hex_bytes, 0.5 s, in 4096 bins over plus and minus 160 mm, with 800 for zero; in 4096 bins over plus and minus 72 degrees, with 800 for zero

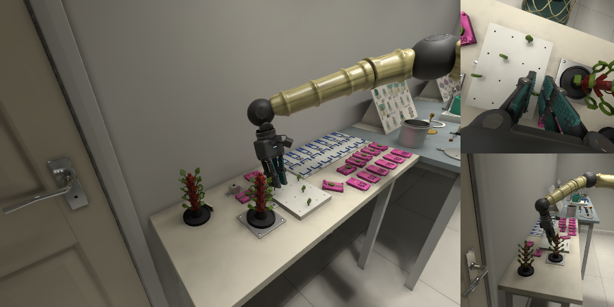R 127 424 604, 19 94 -28, -82 0 -57, 17. Camera 506, -3 46 89, 100 7 0

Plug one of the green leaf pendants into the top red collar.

D0493E465804577801FF4
